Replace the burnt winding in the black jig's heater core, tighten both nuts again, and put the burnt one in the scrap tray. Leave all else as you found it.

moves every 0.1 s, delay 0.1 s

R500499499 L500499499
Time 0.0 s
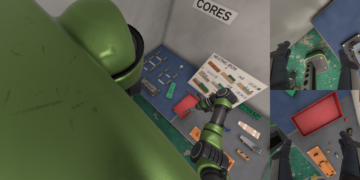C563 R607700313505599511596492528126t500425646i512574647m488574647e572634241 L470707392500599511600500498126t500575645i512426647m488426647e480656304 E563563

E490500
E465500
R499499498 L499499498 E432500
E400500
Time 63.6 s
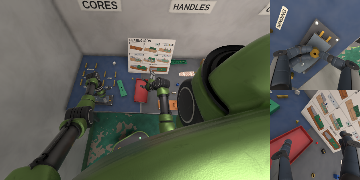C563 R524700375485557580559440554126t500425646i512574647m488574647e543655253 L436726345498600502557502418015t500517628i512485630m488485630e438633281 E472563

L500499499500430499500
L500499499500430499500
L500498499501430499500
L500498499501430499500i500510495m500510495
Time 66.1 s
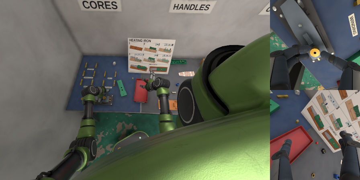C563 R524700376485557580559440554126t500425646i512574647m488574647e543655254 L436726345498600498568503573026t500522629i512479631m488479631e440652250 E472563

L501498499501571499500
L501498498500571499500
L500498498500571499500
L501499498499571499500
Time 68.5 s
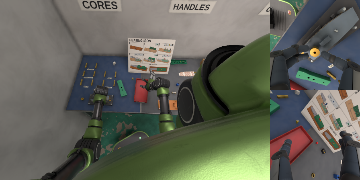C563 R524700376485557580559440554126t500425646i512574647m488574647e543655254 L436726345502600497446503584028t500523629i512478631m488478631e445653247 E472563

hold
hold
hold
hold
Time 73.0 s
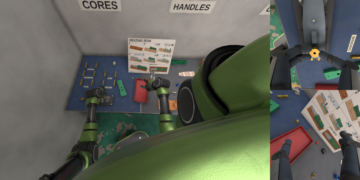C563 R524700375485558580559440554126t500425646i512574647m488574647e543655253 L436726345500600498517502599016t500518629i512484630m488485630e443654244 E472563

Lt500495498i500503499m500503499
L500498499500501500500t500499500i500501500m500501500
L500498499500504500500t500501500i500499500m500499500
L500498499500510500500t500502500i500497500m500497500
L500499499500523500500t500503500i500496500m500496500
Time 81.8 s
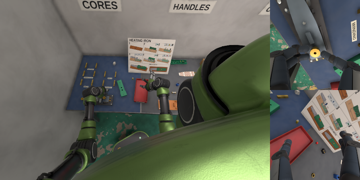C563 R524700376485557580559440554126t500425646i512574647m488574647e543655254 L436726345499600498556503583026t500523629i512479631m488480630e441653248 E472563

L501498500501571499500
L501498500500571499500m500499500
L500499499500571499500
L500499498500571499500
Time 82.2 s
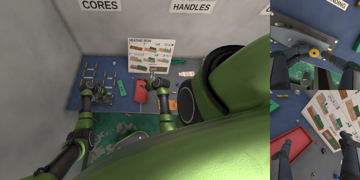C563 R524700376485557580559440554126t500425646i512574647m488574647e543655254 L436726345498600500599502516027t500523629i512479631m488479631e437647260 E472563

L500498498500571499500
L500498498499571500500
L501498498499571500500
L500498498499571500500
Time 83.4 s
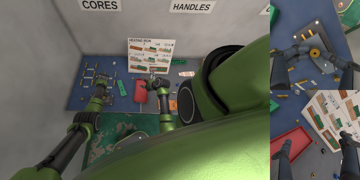C563 R524700375485557580559440554126t500425646i512574647m488574647e542655253 L435726344502600502430503428028t500523629i512479631m488478631e446639275 E472563

L499499498500571501500
L499499498500571501500
L499499499501571501500
L500499499501571500500
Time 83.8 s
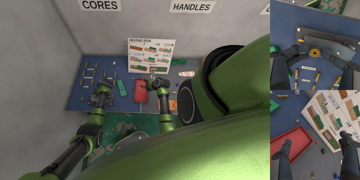C563 R524700375485557580559440554126t500425646i512574647m488574647e542655253 L435726345503600499400503503028t500523629i512479631m488478631e447647261 E472563

L500499499501570500500
L500500499501567500500
L500500499502562500500
L499499500502544500500
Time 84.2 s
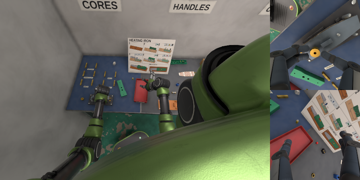C563 R524700376485557580559440554126t500425646i512574647m488574647e543655254 L436726345502600497435503576028t500523629i512479631m488478631e446653248 E472563

L499499500502524500500
hold
hold
hold
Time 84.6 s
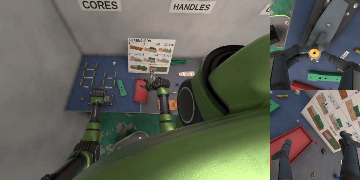C563 R524700376485557580559440554126t500425646i512574647m488574647e543655254 L436726345501600499468502595028t500523629i512479631m488478631e444654244 E472563

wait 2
Lt500497500i500503500m500503500
L500500499500499500500t500496500i500505500m500505500
Lt500496500
L500500499500498500500t500496501i500505500m500505500
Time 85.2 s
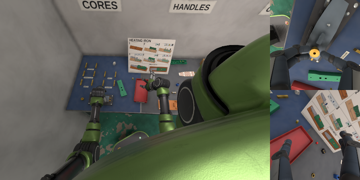C563 R524700376485557580559440554126t500425646i512574647m488574647e543655254 L436726345501600499468502595022t500520629i512482631m488481631e444654244 E472563

L500499498500496500500t500496501i500505500m500505500
L501499498500491500500t500495500i500505500m500505500
L501499498500478500500t500499500i500501500m500501500
L501500498500462500500t500497497i500502498m500501498
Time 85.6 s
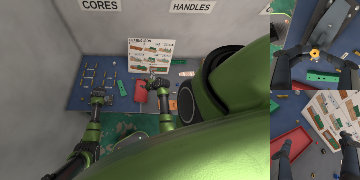C563 R524700376485557580559440554126t500425646i512574647m488574647e543655254 L436726345501600499462502592016t500518630i512485631m488485631e444654244 E472563

L501500499500447500500t500494495i500503497m500503497
L500500499500436501500t500491495i500504498m500504498
L500499499500431501500t500492496i500504498
L500498499500429501500m500503499
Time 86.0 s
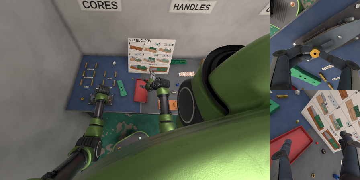C563 R524700376485558580559440554126t500425646i512574647m488574647e543655254 L436726345503600499416503554016t500518629i512485630m488485630e446652250 E472563

L500498499500428501500
L500498499499428501500
L500498499499428501500
L500498499499429501500
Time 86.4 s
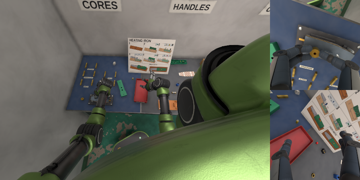C563 R524700376485557580559440554126t500425646i512574647m488574647e543655254 L436726345503600501404503474016t500518629i512485630m488485630e448646264 E472563

L500498499499429501500
L500498499499429500500
L500498499499428500500
L500498499499428499500
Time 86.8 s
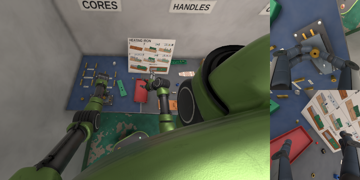C563 R524700375485557580559440554126t500425646i512574647m488574647e542655253 L436726345501600503454503411016t500518629i512485630m488485630e445637278 E472563

L500498498499428499500
L500498498499428499500
L500498498499428499500
L500498499499428499500
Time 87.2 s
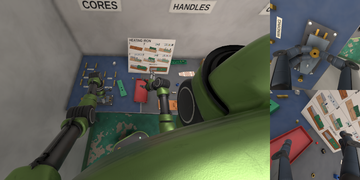C563 R524700375485557580559440554126t500425646i512574647m488574647e543655253 L436726345498600502535503406016t500518629i512485630m488485630e439633282 E472563

L500498499500429499500
L500498499500429499500
L500498499501429499500
L499498499501428498500
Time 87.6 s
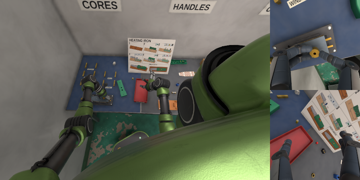C563 R524700375485557580559440554126t500425646i512574647m488574647e543655253 L436726345497600500593503463016t500517629i512485630m488485630e436640272 E472563

L500498499501428498500
L500498499501428499500
L500498499501428499500
L500498499501429500500
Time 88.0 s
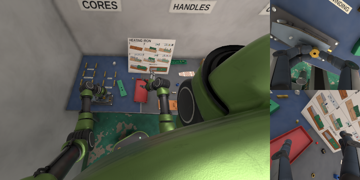C563 R524700375485557580559440554126t500425646i512574647m488574647e543655253 L436726345498600498590503544016t500517629i512485631m488485630e438649257 E472563

L500499499502432500500
L500499498502435500500
L500498499503451500500
L500498499502472500500
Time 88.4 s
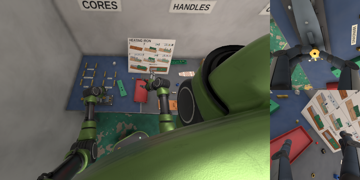C563 R524700375485558580559440554126t500425646i512574647m488574647e543655253 L436726344500600497532503595015t500517629i512485630m488485630e441653246 E472563

hold
L500499499
hold
hold
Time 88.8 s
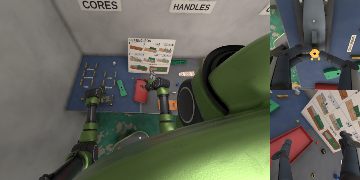C563 R524700375485558580559440554126t500425646i512574647m488574647e543655253 L436726345500600498517502599016t500517629i512485631m488485630e443654244 E472563

Lt500496498i500504498m500503499
L500499499501501500500t500499500i500501500m500501500
L500499499501504500500t500501500i500499500m500499500
L500499500501509500500t500502500i500497500m500497500
L500499499500523500500t500503500i500496500m500496500
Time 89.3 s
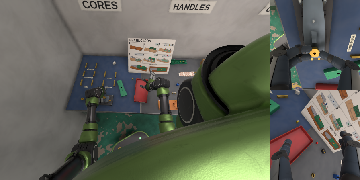C563 R524700376485557580559440554126t500425646i512574647m488574647e543655254 L436726345500600499519501598017t500519630i512484631m488485631e442654244 E472563

L500499499500538500500t500504500i500495500m500495500
L501499499500554500500
L501499500500563500500
L501499500501569499500i500498500m500498500
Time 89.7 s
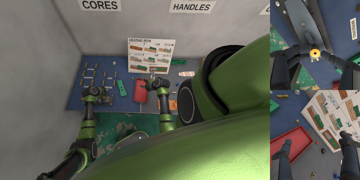C563 R524700376485557580559440554126t500425646i512574647m488574647e543655254 L436726344499600498560503580026t500523630i512479631m488480631e441653247 E472563

L501498500501571499500
L501498500501571499500
L501498499500571499500
L500499499499571499500
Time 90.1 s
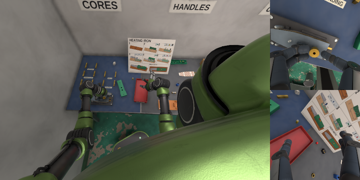C563 R524700376485557580559440554126t500425646i512574647m488574647e543655254 L436726345498600500599502510028t500523630i512478631m488478631e437648259 E472563

L500498498499571499500
L500498498499571500500
L501498498500571500500
L500498498500571500500
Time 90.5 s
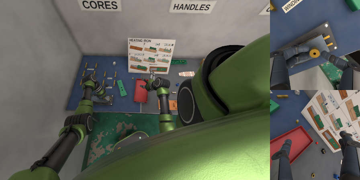C563 R524700375485558580559440554126t500425646i512574647m488574647e543655253 L436726344498600501574502433028t500523630i512478631m488478631e436639274 E472563

L500498498499571500500
L500499498499571500500
L500499498499571500500
L500499498500571500500
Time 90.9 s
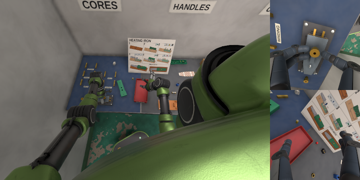C563 R524700375485557580559440554126t500425646i512574647m488574647e543655253 L436726344500600502500502400028t500523630i512478631m488478631e440632283 E472563

L499499499500571500500
L499499498500571501500
L499499498500571501500
L499499498500571501500
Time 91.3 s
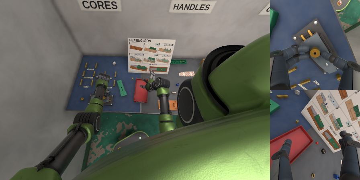C563 R524700375485557580559440554126t500425646i512574647m488574647e542655253 L436726344502600501426503433028t500523630i512478631m488478631e446638276 E472563

L499499499500571501500
L499499499500571501500
L499499499501571501500
L499499499501571500500
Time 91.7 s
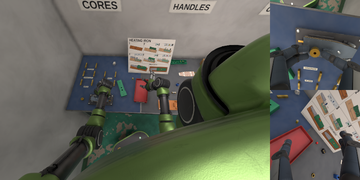C563 R524700375485557580559440554126t500425646i512574647m488574647e542655253 L435726345502600499401502510028t500523630i512478631m488478631e447647262 E472563

L500499499501570500500
L500499499501567500500
L500500499502564500500
L499499500502548500500
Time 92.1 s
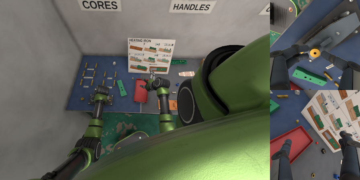C563 R524700376485557580559440554126t500425646i512574647m488574647e543655254 L436726345501600497439503579028t500523630i512478631m488478631e446652249 E472563

L499499500502528500500
hold
hold
hold
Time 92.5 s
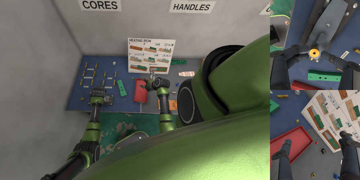C563 R524700376485557580559440554126t500425646i512574647m488574647e543655254 L436726345501600499468502595028t500523630i512478631m488478631e444654244 E472563

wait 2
Lt500498500i500502500m500502500
L500500499500499500500t500495500i500505500m500505500
Li500505500
L500500499500498500500t500495500i500505500m500505500
L501499498500496501500t500495500i500505500m500505500
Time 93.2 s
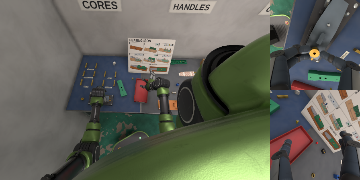C563 R524700376485557580559440554126t500425646i512574647m488574647e543655254 L436726345501600499468502595021t500519630i512481631m488482631e444654244 E472563

L501499498500491500500t500501500i500505500m500501500
L501499498500478500500t500499499i500501499
L501500498500462500500t500496497i500502498m500502498
L500499499500447500500t500492496i500502498m500504498
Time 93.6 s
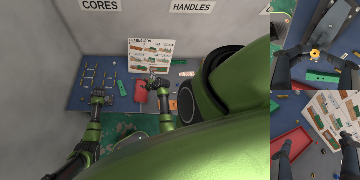C563 R524700376485557580559440554126t500425646i512574647m488574647e543655254 L436726345501600498458502591018t500519630i512485631m488484631e445654245 E472563

L500499499500438501500t500491496i500503499m500505498
L500498499500433501500t500491496i500504499
L500498499500431501500i500504498
L500499499500430501500t500492496m500504498
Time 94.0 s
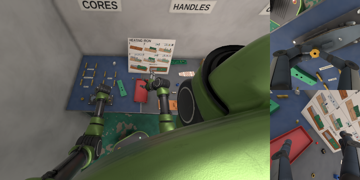C563 R524700375485558580559440554126t500425646i512574647m488574647e543655253 L436726345502600499411503546016t500518629i512485630m488485630e447651252 E472563

L500499499500430501500
L500498499499431501500
L500498499499431501500
L500498499499431500500
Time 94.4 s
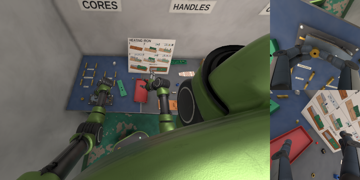C563 R524700376485557580559440554126t500425646i512574647m488574647e543655254 L436726345502600502406502467016t500518629i512485630m488485630e448644267 E472563

L500498499499430500500
L500498499499430499500
L500498498499430499500
L500498498499430499500
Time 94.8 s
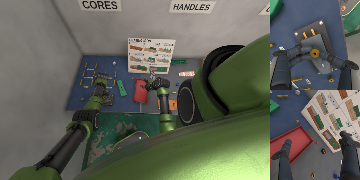C563 R524700375485557580559440554126t500425646i512574647m488574647e543655253 L436726345500600503459502409016t500518629i512485630m488485630e444635280 E472563

L500498499499430499500
L500498499499430499500
L500498499500431499500
L500498499500431499500
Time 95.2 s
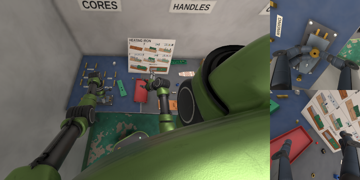C563 R524700375485557580559440554126t500425646i512574647m488574647e543655253 L436726345498600502538502408016t500517629i512485630m488485630e438633282 E472563

L500498499501430499500
L500498499501430498500
L500498499501430498500
L500498499501430498500
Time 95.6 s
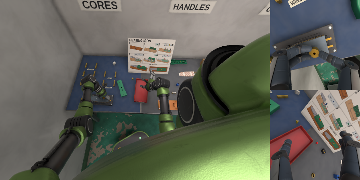C563 R524700375485558580559440554126t500425646i512574647m488574647e543655253 L436726344497600500593503464015t500516629i512484631m488485630e436642270 E472563

L500498499501430499500
L500498499501430499500
L500499499502430500500t500494498m500505497
L500499499502431500500
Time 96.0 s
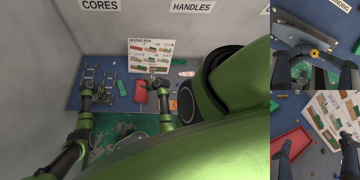C563 R524700375485557580559440554126t500425646i512574647m488574647e543655253 L436726344498600498590503543015t500516628i512484631m488485630e438649256 E472563

L500499499502434500500
L500499499502446500500
L500498500502461500500
L500497499502477500500
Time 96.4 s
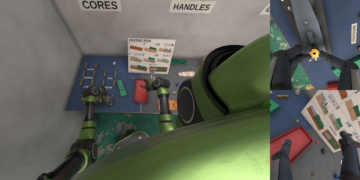C563 R524700375485557580559440554126t500425646i512574647m488574647e542655253 L436726344500600497536503593015t500517629i512484631m488485630e442653245 E472563

L500495499
L500495499
hold
L500497500
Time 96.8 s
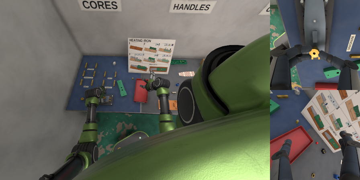C563 R524700376485557580559440554126t500425646i512574647m488574647e543655254 L436725345500600498516501599015t500516629i512484631m488485630e443654243 E472563

hold
hold
hold
L500493498
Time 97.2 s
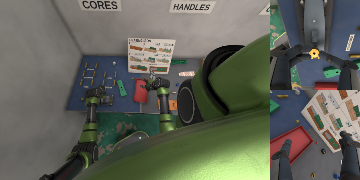C563 R524700376485557580559440554126t500425646i512574647m488574647e543655254 L436724345500600499516501599015t500516629i512484631m488485630e443654243 E472563

L503489498500501500500t500495498m500506496
L517488496500504500500
L535491494500508500500
L551496491500512500500
